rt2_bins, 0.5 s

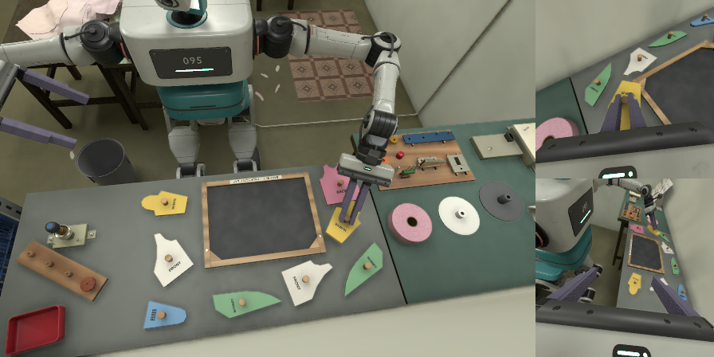R 328 -254 273, 6 77 -64, 99 3 13, 128. L 560 373 76, 64 -27 -72, -39 -92 0, 16. Base. Camera 780 89 805, -44 11 -89, 13 99 5

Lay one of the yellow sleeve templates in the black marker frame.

0 128 128 128 128 128 128 0 127 71 128 128 128 194 255 128 128 128
